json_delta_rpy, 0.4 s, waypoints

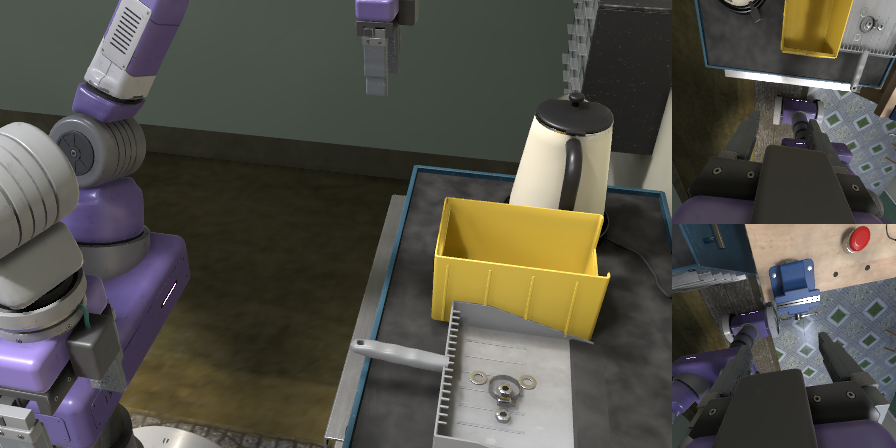R 325 -400 298, 0 0 -100, 0 -100 0, 94. L 467 221 328, 4 -1 -100, -7 -100 1, 66. Camera 613 -734 779, -18 79 -59, 98 21 -1

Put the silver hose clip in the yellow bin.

{"right": {"position": {"x": -0.1, "y": -0.1, "z": 0.0}}, "left": {"position": {"x": 79.3, "y": -91.4, "z": -86.1}, "rotation": {"roll": -1.4, "pitch": -9.5, "yaw": -11.9}, "grip": 0.63}}
